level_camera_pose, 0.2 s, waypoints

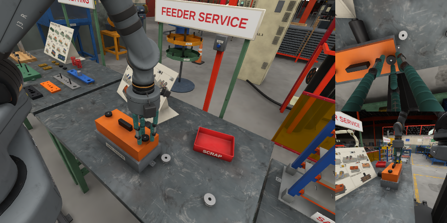R -54 430 415, 0 100 0, 99 0 -13, 38. Base. Camera 1385, 4 60 80, 100 -7 0
R486608354500600500599500487038 B500500500

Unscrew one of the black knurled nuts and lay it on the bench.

R487608354500600500592500461019
